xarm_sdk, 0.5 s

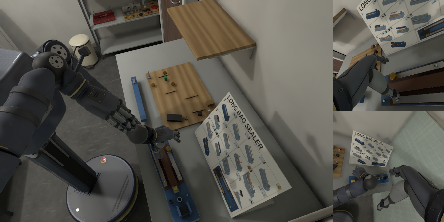R 440 29 439, 0 0 -100, 100 0 0, 96, tips 15 -12 123, 21 106 124, 4 106 125, -13 107 122, -28 104 102. L 547 133 109, 0 0 -100, -61 -79 0, 96, tips 15 12 123, 24 -104 125, 7 -106 126, -10 -41 66, -21 -39 59. Camera 728 -245 931, -24 55 -80, 95 30 -8
right.set_servo_cartesian([440.0, 29.1, 438.8, -180.0, 0.0, 90.0])
right.set_gripper_position(850)
right.move_thumb(14.9, -12.0, 123.1)
right.move_index(21.1, 105.6, 124.2)
right.move_middle(3.9, 106.3, 125.3)
right.move_ring(-12.5, 106.7, 121.6)
right.move_little(-28.1, 104.3, 102.2)
left.set_servo_cartesian([547.0, 132.9, 109.5, 179.9, -0.2, -37.6])
left.set_gripper_position(850)
left.move_thumb(15.1, 11.7, 122.9)
left.move_index(23.8, -103.9, 124.9)
left.move_middle(6.6, -105.5, 125.7)
left.move_ring(-9.9, -40.7, 65.7)
left.move_little(-21.0, -39.2, 59.3)

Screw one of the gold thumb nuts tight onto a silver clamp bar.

left.set_servo_cartesian([546.9, 131.5, 108.1, 179.9, -0.2, -37.6])
left.set_gripper_position(503)
left.move_thumb(15.2, -15.1, 124.8)
left.move_index(23.6, -83.8, 125.6)
left.move_middle(6.5, -83.1, 125.7)
left.move_ring(-9.9, -40.6, 65.4)
left.move_little(-20.8, -39.2, 59.3)
